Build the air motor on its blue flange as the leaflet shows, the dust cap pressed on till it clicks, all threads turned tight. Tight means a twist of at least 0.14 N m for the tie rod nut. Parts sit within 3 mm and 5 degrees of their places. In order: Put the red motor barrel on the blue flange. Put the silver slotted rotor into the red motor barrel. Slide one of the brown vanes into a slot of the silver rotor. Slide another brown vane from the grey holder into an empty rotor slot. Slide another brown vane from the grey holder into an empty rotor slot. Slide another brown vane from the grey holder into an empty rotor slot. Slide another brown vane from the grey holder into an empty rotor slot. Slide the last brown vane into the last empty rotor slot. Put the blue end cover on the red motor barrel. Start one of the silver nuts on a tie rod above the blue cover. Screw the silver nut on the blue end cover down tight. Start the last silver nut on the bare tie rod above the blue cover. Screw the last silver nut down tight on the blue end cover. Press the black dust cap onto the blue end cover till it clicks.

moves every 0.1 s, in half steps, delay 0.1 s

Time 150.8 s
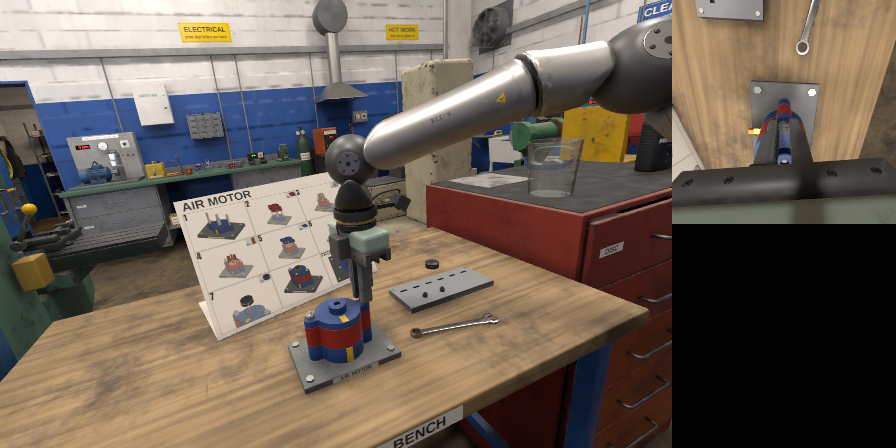C517 R505571368500600500549500413022e591493350

hold
R500500500500480500500
R500502500500434500500
R500504500500398500500
R500502500500386500500
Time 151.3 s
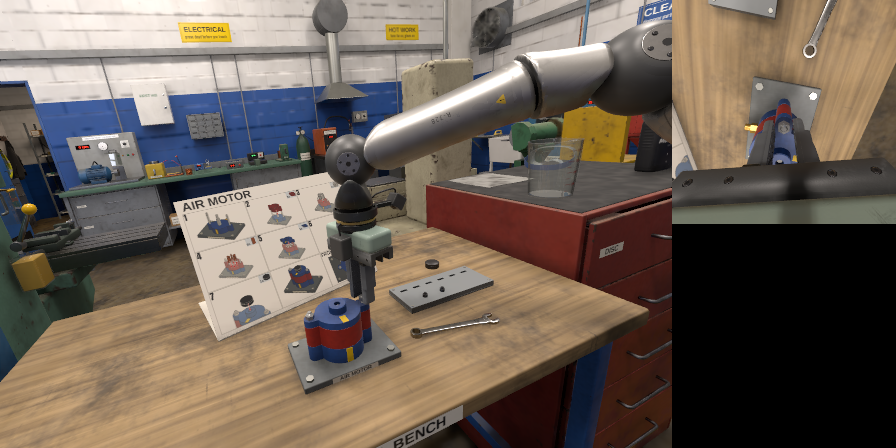C517 R505571368500600500575500434021e592495353

R500500500500382500500
R500500500500382500500
R500500500500382500500
R500500500500382500500e507526528
R500500500500384500500
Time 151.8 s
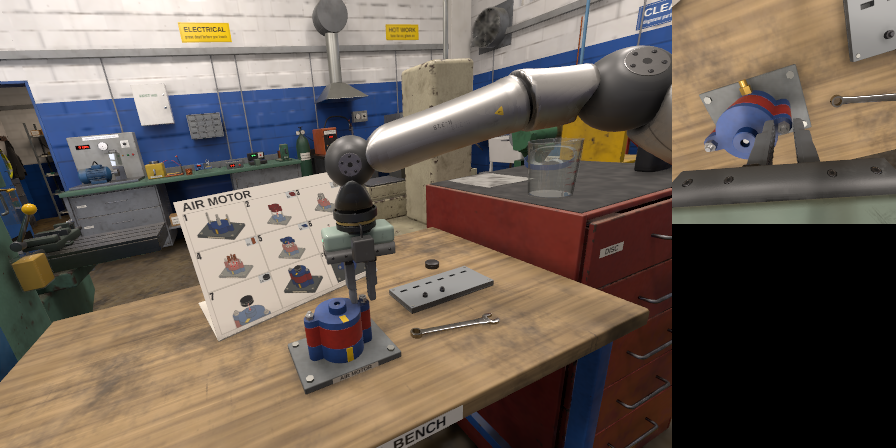C517 R505571368500600500592500539021e594500360

R500500500500384500500
R500500500501382502500
R500502500500382500500
R500500500500382500500
R499500498500382500500
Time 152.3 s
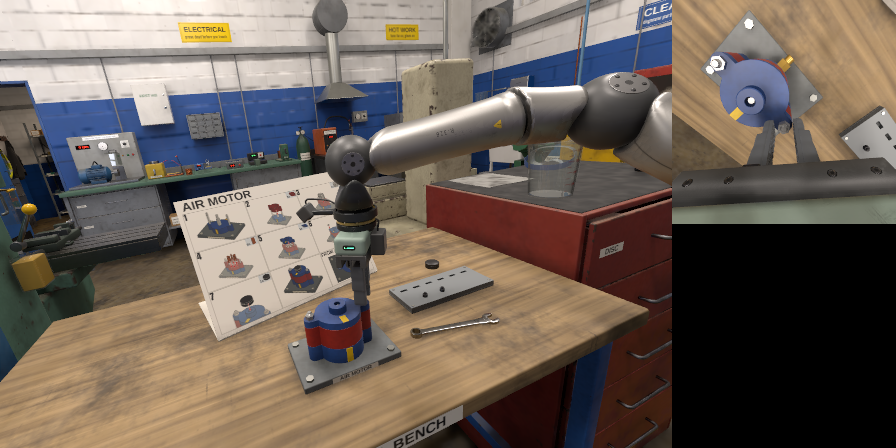C517 R505571368500600500505500600021e595506366

R500500500500384500500e502530521
R500500500500384500500
R501500502500382500500
R499500498500382500500
R499502498500382500500
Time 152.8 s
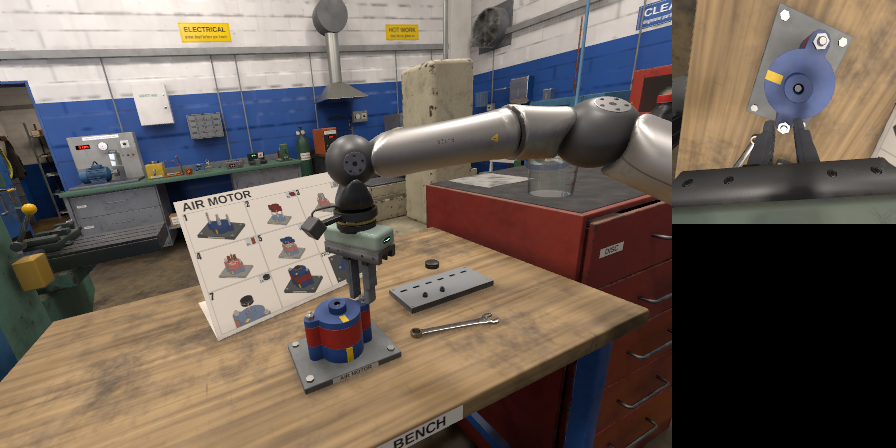C517 R505571368500600500412499548021e595514371

R500502500500382500500
R500500500500382500500
R500500500500384500500e495528513
R501500502502390499500
R501500502502404499500
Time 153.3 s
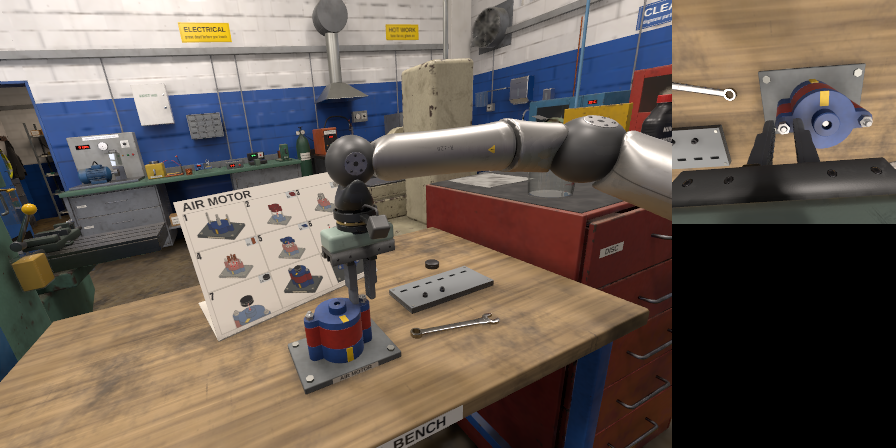C517 R505571368500600500424500435021e595520374

R500500500500428500479
R500500500500464500500
R500500500500490500500
hold
R500500500500518500500
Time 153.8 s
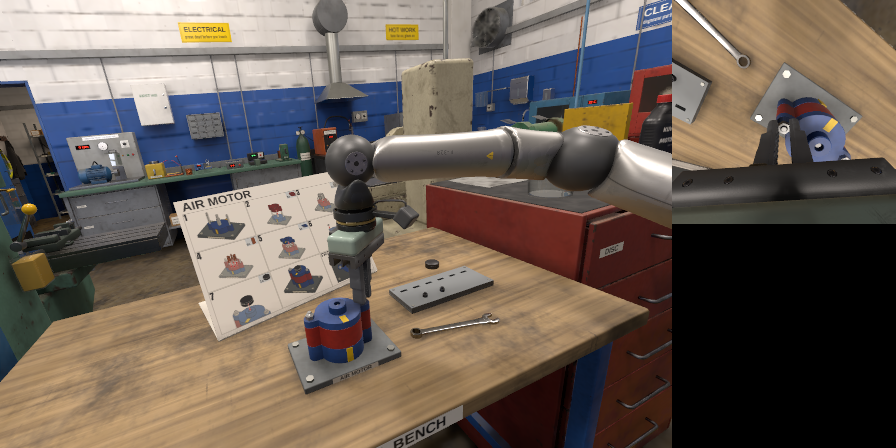C517 R505571368499600500450500414012e595521375

R500500500500564500500
R500500500499602498500
R500500500499616498500e500482491
R500500500500618500500
R500500500500618500500
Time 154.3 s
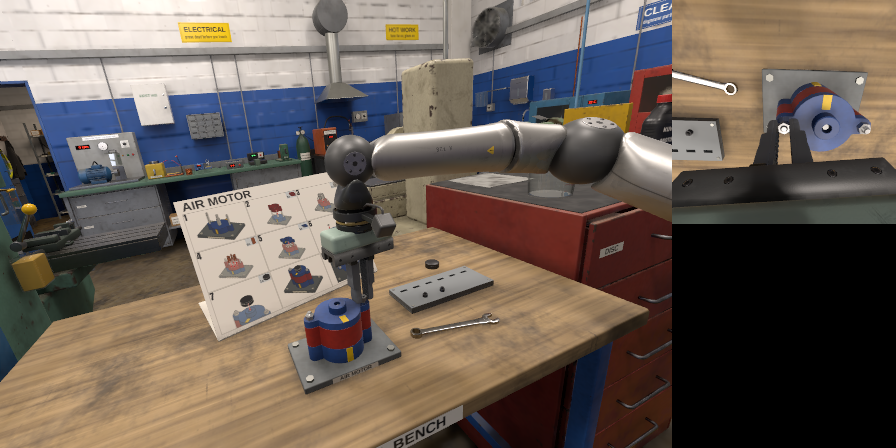C517 R505571368500600500401500484012e595517372

R500500500500618500500
R500500500500618500500
R500500500500618500500e501482488
R500500500500618500500
R500500500500616500500
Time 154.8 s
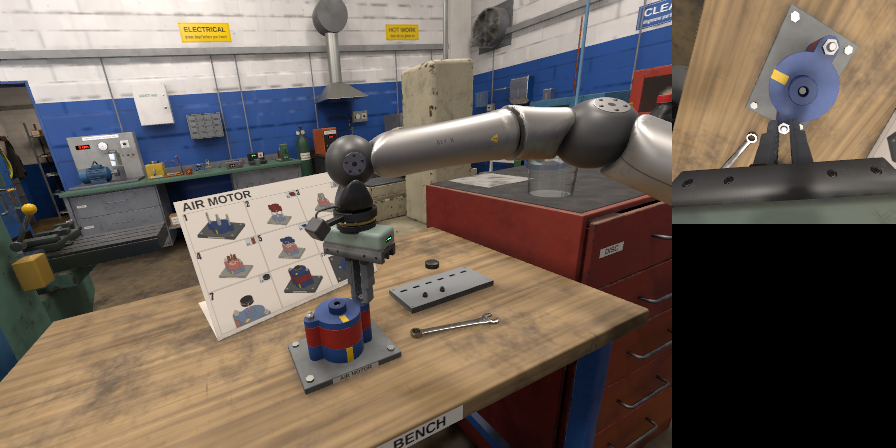C517 R505571368500600500434500575012e595511369

R500500500500616500500
R500500500500618500500
R500500500500618500500
R500500500500618500500
R500500500500618500500e496480482
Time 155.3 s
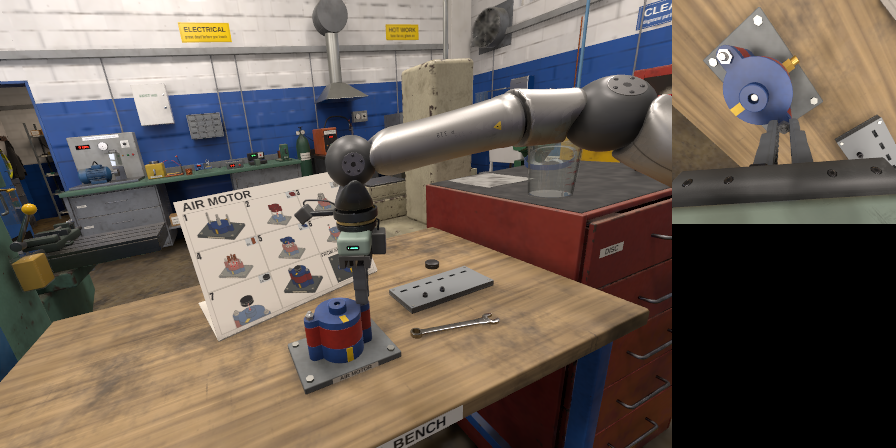C517 R505571368500600500539500592012e595503363

R500500500500616500500
R500500500500616500500
R500500500500618500500
R500500500500618500500
R500500500500616500500
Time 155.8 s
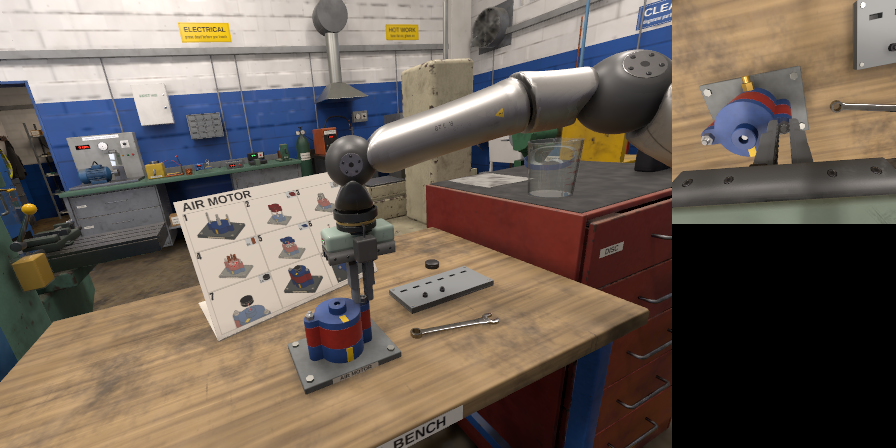C517 R505571368500600500600500494012e593497357

R500500500500616500500
R500500500500618500500
R500500500500618500500e492488479
R500500500500598500500
R500500500500552500500
